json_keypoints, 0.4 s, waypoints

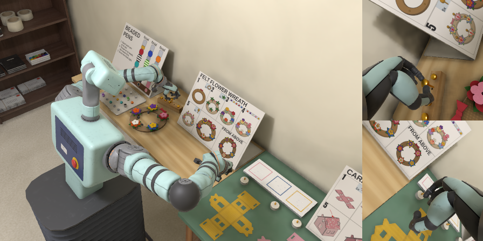R 423 -386 111, 1 0 -100, 99 10 1, 21, tips 13 16 91, 14 63 91, 5 37 62. L 610 183 76, 1 0 -100, -86 50 -1, 6, tips 15 -25 90, 15 -51 92, 5 -36 59. Base. Camera -312 -992 1253, 48 57 -66, 77 -64 0
{"right": {"points": [422.4, -385.8, 231.4, 403.1, -387.8, 111.2, 443.8, -383.6, 111.5], "thumb": [13.3, 16.1, 90.8], "index": [13.5, 62.7, 91.5], "middle": [5.1, 36.5, 62.3]}, "left": {"points": [609.2, 183.1, 195.8, 598.8, 189.1, 75.7, 621.2, 176.1, 75.9], "thumb": [15.0, -25.0, 90.4], "index": [15.0, -50.7, 91.6], "middle": [5.3, -36.4, 59.1]}, "base": [0.0, 0.0, 0.000]}

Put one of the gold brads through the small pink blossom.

{"right": {"points": [422.1, -385.7, 231.5, 402.8, -387.9, 111.3, 443.4, -383.7, 111.7], "thumb": [13.4, 15.6, 90.6], "index": [13.7, 62.7, 91.5], "middle": [5.1, 36.6, 61.9]}, "left": {"points": [554.3, 167.2, 197.3, 544.2, 172.7, 77.2, 565.2, 160.5, 77.4], "thumb": [15.2, -26.0, 89.6], "index": [15.1, -49.2, 91.1], "middle": [5.2, -36.4, 59.0]}, "base": [0.0, -0.2, 0.000]}
